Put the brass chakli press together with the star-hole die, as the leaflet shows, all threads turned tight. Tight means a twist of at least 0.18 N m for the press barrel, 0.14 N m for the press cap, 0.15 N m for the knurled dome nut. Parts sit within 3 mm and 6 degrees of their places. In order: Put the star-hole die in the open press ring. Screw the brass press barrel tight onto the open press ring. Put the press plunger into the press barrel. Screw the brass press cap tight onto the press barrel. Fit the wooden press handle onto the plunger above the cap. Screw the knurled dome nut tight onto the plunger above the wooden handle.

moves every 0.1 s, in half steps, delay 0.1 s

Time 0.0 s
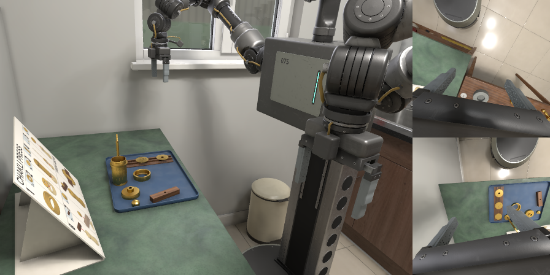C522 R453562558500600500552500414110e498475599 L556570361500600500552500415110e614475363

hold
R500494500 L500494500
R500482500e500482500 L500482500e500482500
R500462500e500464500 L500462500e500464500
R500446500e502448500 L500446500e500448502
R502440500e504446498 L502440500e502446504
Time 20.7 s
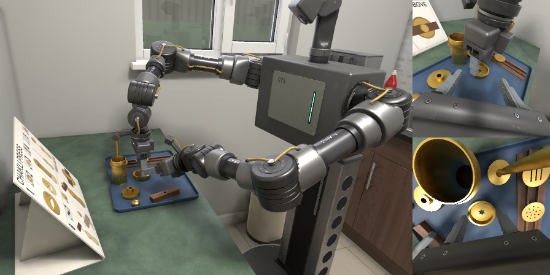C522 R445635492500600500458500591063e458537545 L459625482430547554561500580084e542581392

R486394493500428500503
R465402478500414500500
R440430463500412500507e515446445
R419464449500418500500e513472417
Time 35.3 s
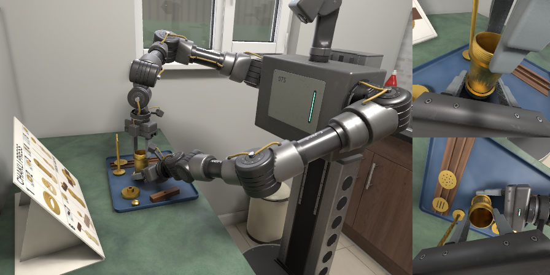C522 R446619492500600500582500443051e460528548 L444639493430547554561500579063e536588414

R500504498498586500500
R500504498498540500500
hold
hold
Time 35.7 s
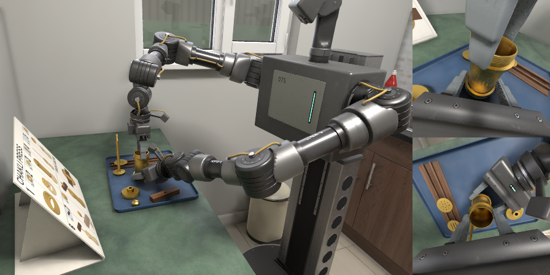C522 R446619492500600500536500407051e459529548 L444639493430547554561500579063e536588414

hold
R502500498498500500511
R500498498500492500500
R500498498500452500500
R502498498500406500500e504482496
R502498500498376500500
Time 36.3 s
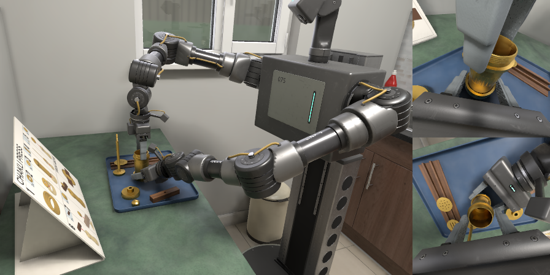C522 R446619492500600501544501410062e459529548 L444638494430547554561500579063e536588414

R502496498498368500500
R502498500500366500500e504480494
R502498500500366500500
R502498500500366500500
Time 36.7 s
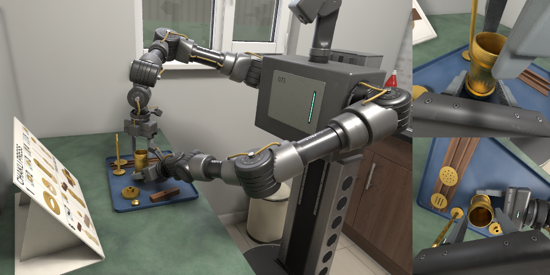C522 R446618492500600500595500470062e460526547 L444638494430547554561500579063e536588414

R502500500500366500500
R500500500500366502500
R500498500500366502500
R502498498500366502500e500502502
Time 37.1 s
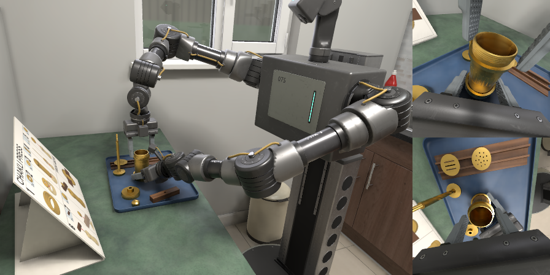C522 R446618492500600500585500553062e461523546 L444639494430547554561500579063e536588414

R502498500500368500500
R502500500500368500500e498508502
R500498500500368500500e498504500
R502500500500366502500
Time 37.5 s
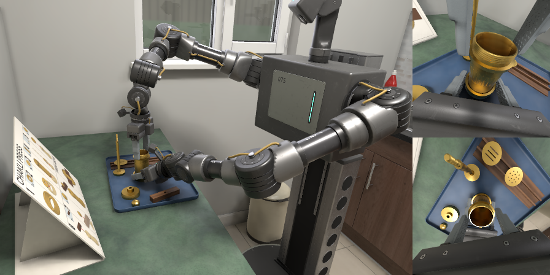C522 R446618492500600500516500599062e461522546 L444639494430547554561500579063e536588414

R502498500500366502500e500502502
R502500500500366502500
R502498498500366500500e500500498
R500498500500368500500e498504500
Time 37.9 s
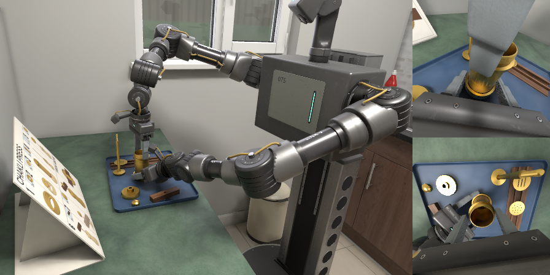C522 R446618492500600500436500577062e461523546 L444639494430547554561500579063e536588414

R500498500500368500500
R502500500500366500500e500502502
R502500500500374500483
R502500500500414500500
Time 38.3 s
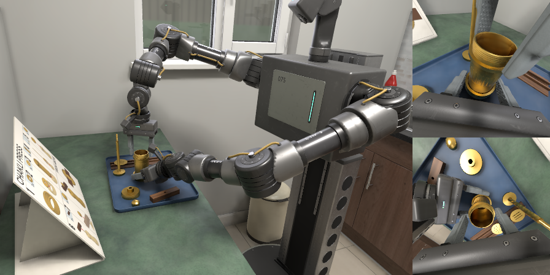C522 R446618492500600500400500502062e461523546 L444639494430547554561500579063e536588414

R500498500500460500500
hold
R502498500500508500500
R502500500500548500500
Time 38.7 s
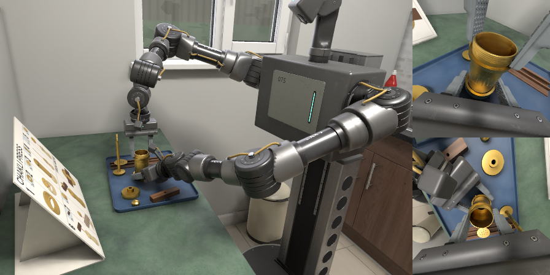C522 R446618492500600500407500464051e461522546 L444639494430547554561500579063e536588414

R502502500500592500490
R502504500500624500500
R502504500500632500500
R502506500500634500500
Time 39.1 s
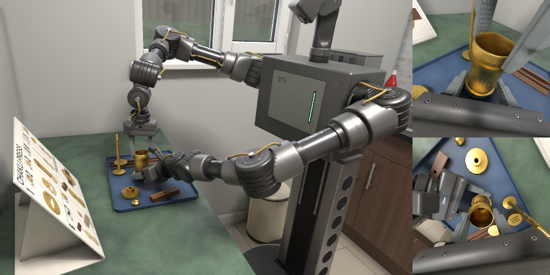C522 R446619492500600500401500511051e460525547 L444639494430547554561500579063e536588414

R502506500500634498500
R502506500500634498500e498508502
R502506500500634498500
R504506500500634500500e500502500
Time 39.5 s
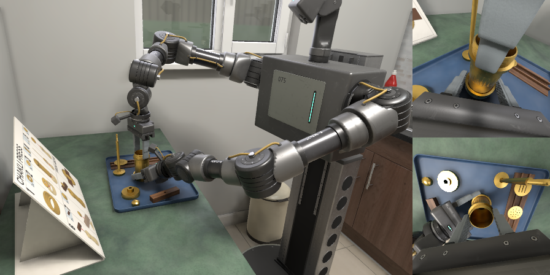C522 R446619492500600500443500582051e460529548 L444639494430547554561500579063e536588414

R504506500500634500500e500500500
R504506500498634498500
R502506498498634498500e498508502
R502506498498634498500e500500498
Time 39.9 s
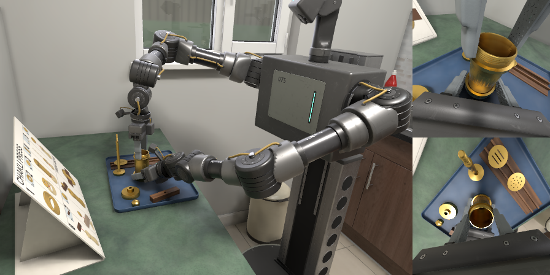C522 R446619492499600500525500597051e460528548 L444638494430547554561500579063e536588414

R502506498500634498500
R502506498500632500500e498506498
R502506498500634500500e500500498
R502506498500634500500
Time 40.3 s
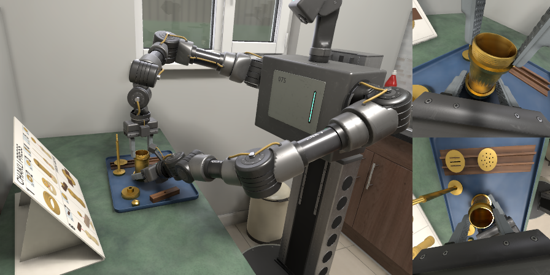C522 R446619492500600500589500545051e459529548 L444638494430547554561500579063e536588414

R502506498498634498500e500502500
R500504498498634498500e500500498
R500504498498634498500
R500504498500632500500
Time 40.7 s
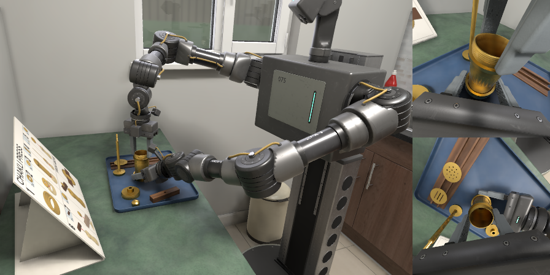C522 R446619492500600500592500461051e460528548 L444639494430547554561500579063e536588414

R500504498500624500500e496518504
R500504498500586500500
R500504498498542500500
hold
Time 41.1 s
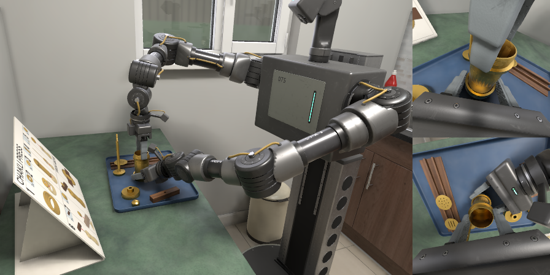C522 R446619492500600500540500408051e459531548 L444639493430547554561500579063e536588414

hold
R500504498500500500500
R500502498500500500511
R500498498
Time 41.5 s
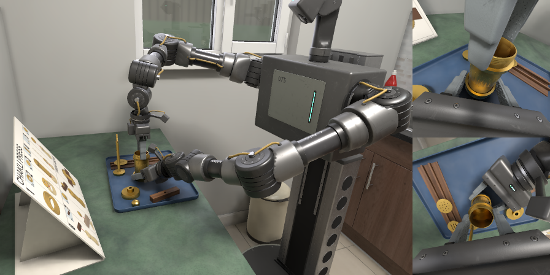C522 R446619492500600500535500406051e459531548 L444639493430547554561500579063e536588414

R500498498500472500500
R500496500500426500500
R502496500500384500500e504480498
R502498500500366500500
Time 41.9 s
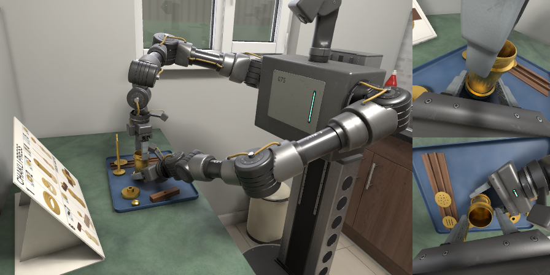C522 R446619492500600500560500420062e459530548 L444639494430547554561500579063e536588414

R502498500500362500500
R502500500500362500500e506476494
R502498500500360500500
R502498500500362502500
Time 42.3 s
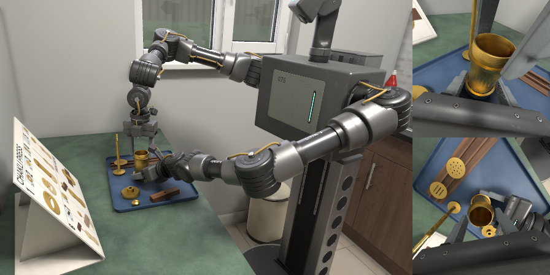C522 R446619492500600500599500484062e460527547 L444639494430547554561500579063e536588414

R502498500500360500500
R500500500500362500500e502492498
R500500500500362500500
R500498500500362500500e500500502
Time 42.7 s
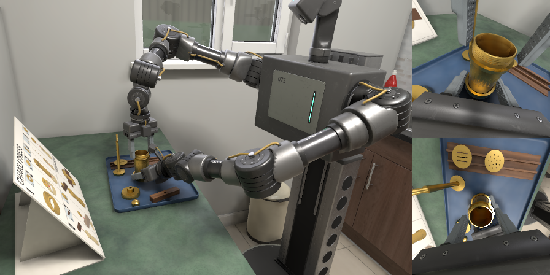C522 R446619492500600500567500575062e461523546 L444639494430547554561500579063e536588414

R502498500500362500500
R502498500500362500500
R502500498500362502500e498504502
R502500498500360502500
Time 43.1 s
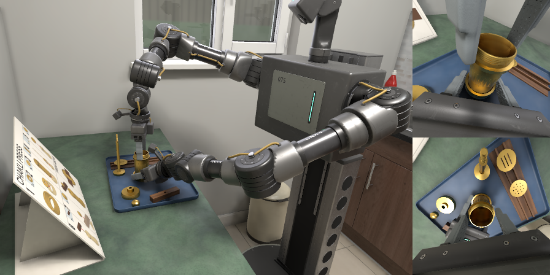C522 R446619492500600500485500599062e461522545 L444639494430547554561500579063e536588414

R502500500500362500500
R500498502500362500500e502496502
R502498500500362500500
R502500500500362500500e498510506
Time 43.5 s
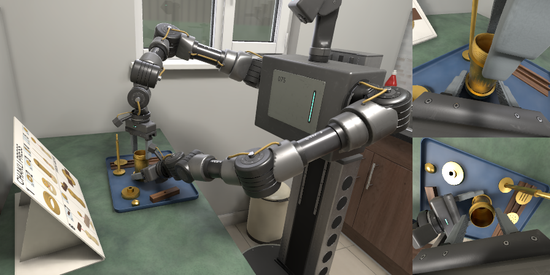C522 R446619492500600500413500550062e461522545 L444639494430547554561500579063e536588414

R500498500500388500482
R500500500500436500500
hold
hold
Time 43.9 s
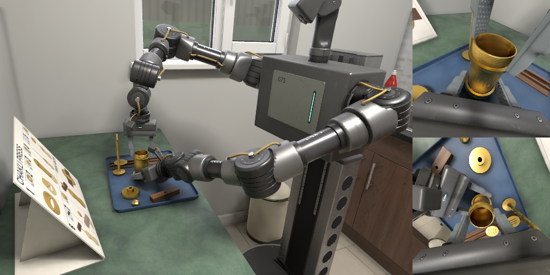C522 R446619492500600500400500491051e461523546 L444639494430547554561500579063e536588414

hold
hold
R502500500500526500500
R502502500500574500490
R502504500500616500500
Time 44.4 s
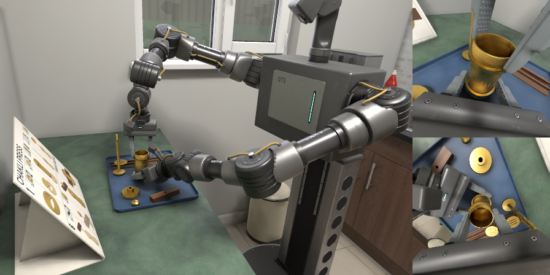C522 R446619492500600500400500494051e461523546 L444639494430547554561500579063e536588414

R502504500498636500500
R502506500498638500500
R502506500498638498500e496520508
R502506500500640498500e498508500
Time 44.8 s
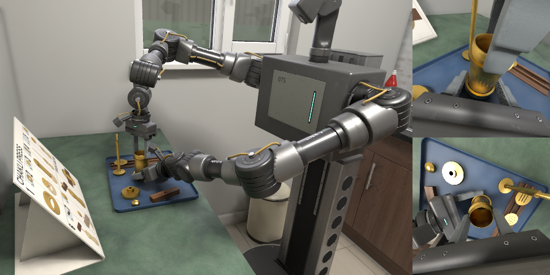C522 R446619492499600500425499566051e460528547 L444639494430547554561501579063e536588414

R502506500500640498500e500500498
R504506498500640498500
R504506498498638498500e498508502
R504506498498638498500e498506502
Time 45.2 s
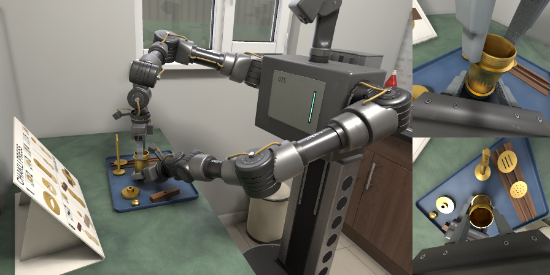C522 R446619492499600500505500600051e460528547 L444639494430547554561500579063e536588414

R502506498498640498500
R502506498498638500500e500500498
R502506498498640500500
R502506498500640500500e500502500
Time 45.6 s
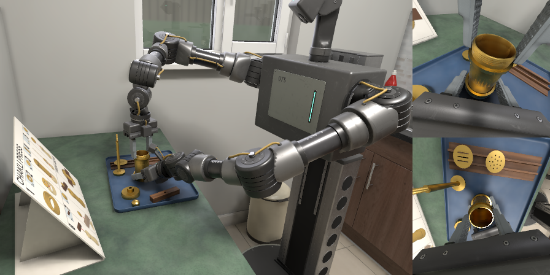C522 R446619492500600500580500559051e459529548 L444638494430547554561500579063e536588414

R502506498498640498500e500500498
R500506498498638498500
R502506498498638498500e500502500
R502504498500640498500e500502498
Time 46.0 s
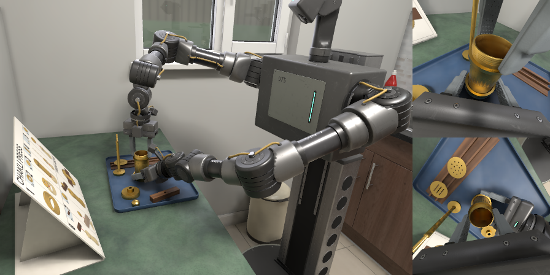C522 R446619492500600500597500476051e460528548 L444639493430547554561500579063e536587414

R500502498500640498500
R500500498500612498500
R498500500500566500500
L500498498
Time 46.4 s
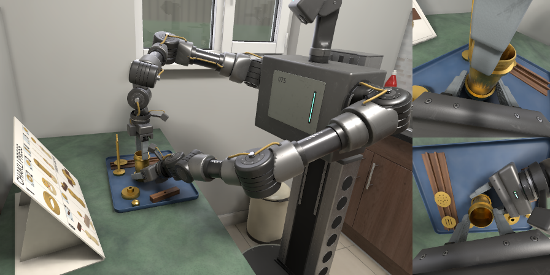C522 R446619492500600500546500411052e459530548 L444638494431547555562500579063e536587414

hold
hold
R502500500500504500512
hold
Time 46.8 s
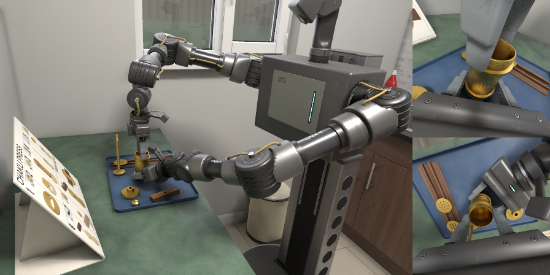C522 R446619492500600500537500407051e459530548 L444638494430547554562500579063e536588414

hold
hold
hold
hold
R500486500
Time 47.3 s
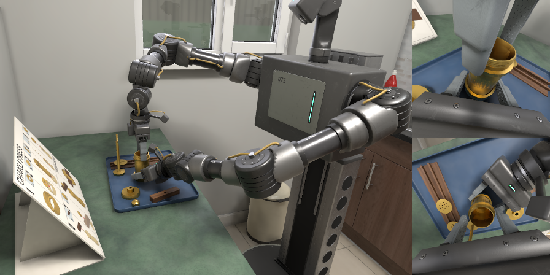C522 R446619492500600500535500406063e459530548 L444638494430547554561500579063e536588414

R500464500e506472504
R496436500e512448503
R490414503e520426501
R469410508500498500484e520434501
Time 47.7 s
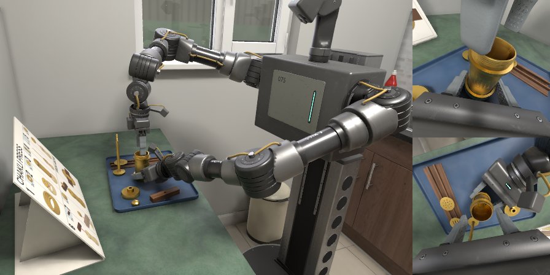C522 R445612492500600500535500406063e460526548 L444638494430547554561500579063e536588414

R441422515e516450495
R417442521500500500469e511470487
R402458525
R413478521500500502484
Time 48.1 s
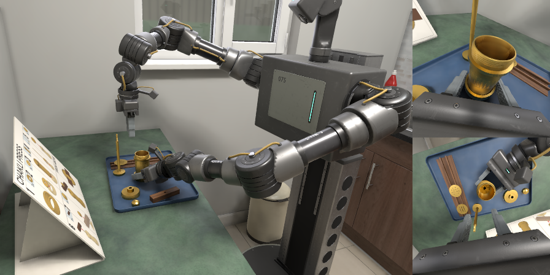C522 R434598495501600500536500407038e463516548 L444638494430547554561500579063e536588414

R441504513
R471518508
R490514503
hold
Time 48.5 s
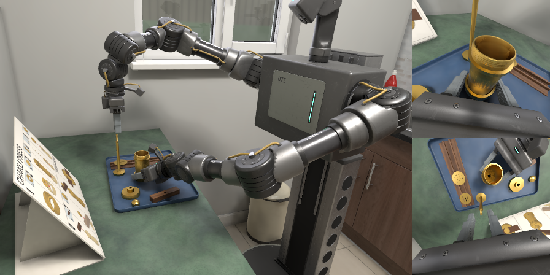C522 R424598497500600500536500407029e463517544 L444638494430547554561500579063e536588414

hold
R500524498500500500496
R500550498500500500492
R498574498
R498576498
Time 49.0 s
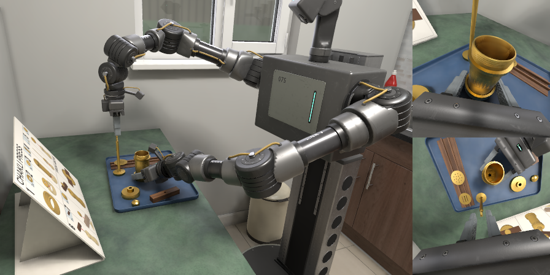C522 R423602497500600500536500407021e462520543 L444638493430546554561500579063e536588414

R500562498
R502542500
R500520500
R502508500
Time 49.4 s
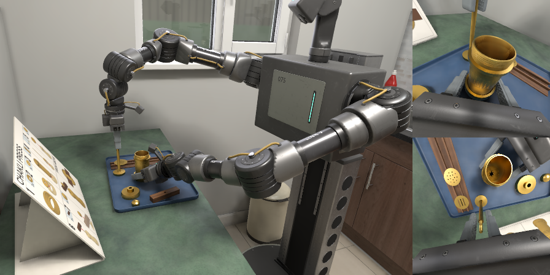C522 R423614497500600500536500407021e460527543 L444638494430546554561500579063e536588414

hold
hold
hold
R500498500500500500485
hold
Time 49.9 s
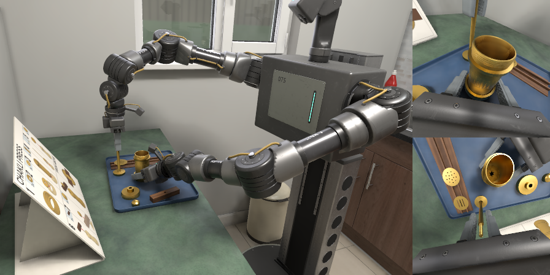C522 R423616497500600500536500407021e460528543 L444638494430546554561500579063e536588414

R500500500
hold
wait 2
R500472500500494500500e506476496
R500440500500486500500
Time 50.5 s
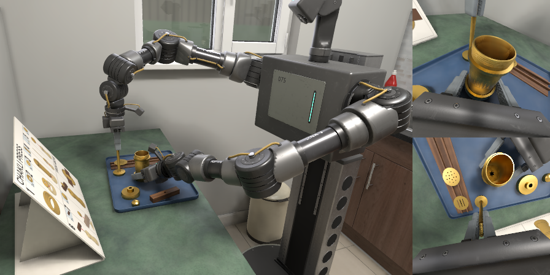C522 R423616497500600500536500407010e460528543 L444638494430546554561500579063e536588414

R500400498500476500500
R506378498500470500500
R518372493500462500500
R537384488500458500500e536414500
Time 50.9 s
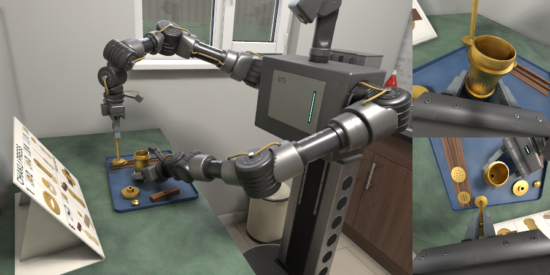C522 R423601497500600500548500412010e463518543 L444638494430546554561500579063e536588414

R571428476500458500500e533426510
R596472469500462500500e523450517
R598504467500470500500e509480519
R578512474500478500500e503492510
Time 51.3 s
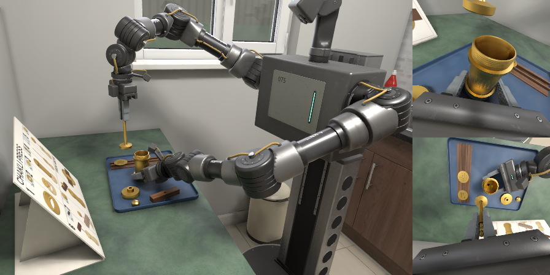C522 R434586493500600500569500427010e468505544 L444638494430546554561500579063e536588414

R547508485500488500500
R520504493500494500500
hold
hold
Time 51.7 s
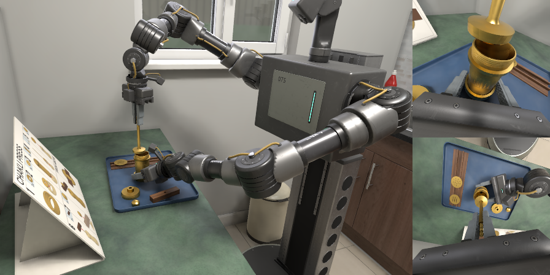C522 R444588490500600500576500435010e469504546 L444638494430546554561500579063e536588414

hold
R510504507
R515512513
R515520513
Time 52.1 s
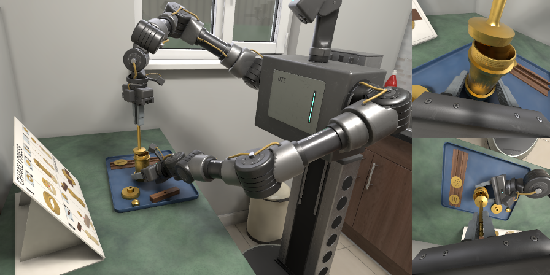C522 R445588491500600500576500435010e469504546 L444638494430546554561500579063e536588414

R508522508
R502516502
hold
hold
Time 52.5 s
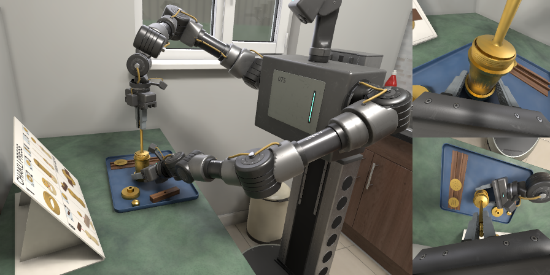C522 R446592492500600500576500435010e468506548 L444638494430546554561500579063e536588414

hold
R502518500
R502542500
R502570500
R500578500
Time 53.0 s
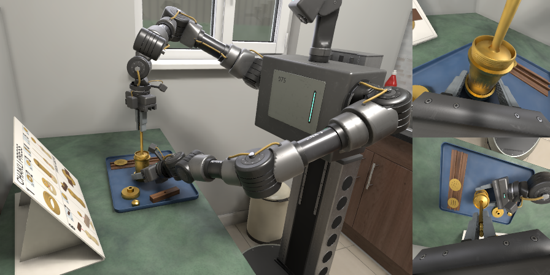C522 R446596492500600500576500435010e467508548 L444638494430546554561500579063e536588414

R500576500e482542491
R502564500e486536491
R502548500e490526491
R502532500500500500500
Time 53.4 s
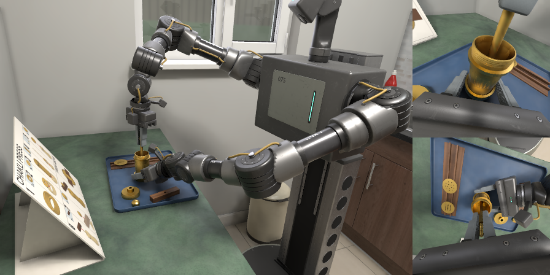C522 R446610492500600500576500435010e463516547 L444638494430546554561500579063e536588414

R502516500
hold
hold
R500502500500500500512
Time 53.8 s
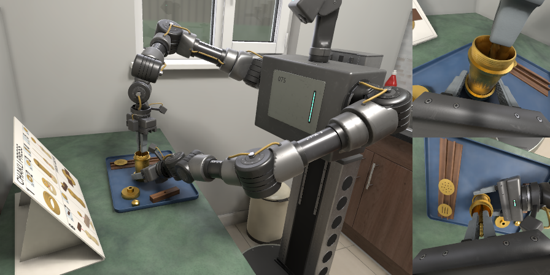C522 R446614492500600500576500435010e462519546 L444638494430546554561500579063e536588414

hold
hold
hold
R502494500500496500500
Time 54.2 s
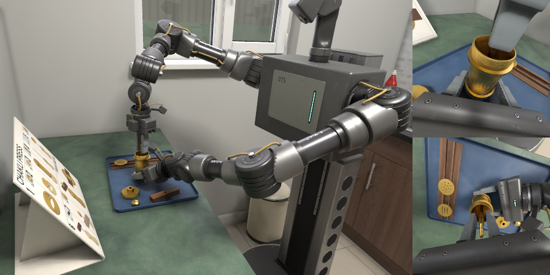C522 R446615492500600500576500435022e462519546 L444638494430547554561500579063e536588414

R502476500500478500500
R502452498500454500500
R500426498500426500500
R500414496500406500500
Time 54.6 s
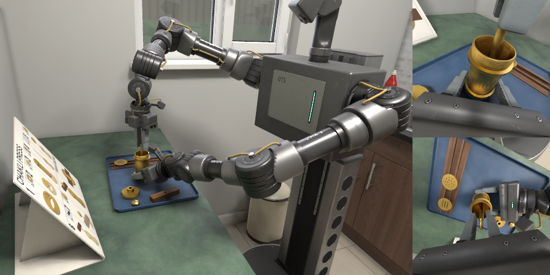C522 R446609492500600500587500450022e463517547 L444638494430546554561500579063e536588414

R499416490500396500500
R497432478500392500506
R494458460500392500500
R493484444502392500511
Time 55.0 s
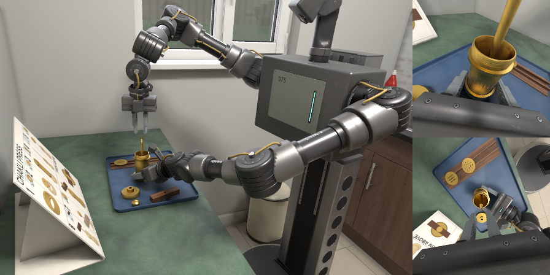C522 R446595489500600500599500514024e467507546 L444638494430546554561500579063e536588414

R490510427502392502500e500514424
R489530417500392502506e497530416
R487544415500392500500e493548415
R488554423500394500500e497548420
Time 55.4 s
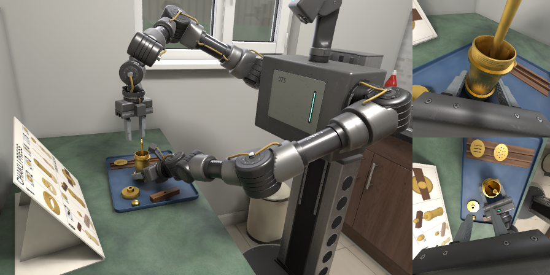C522 R444597476500600500567500574039e469507532 L444638494430546554561500579063e536588414

R492562437500392500500e494556434
R493570452498392502500e493556448
R496580468498392502500e488564463
R497590480498394502503e487564475
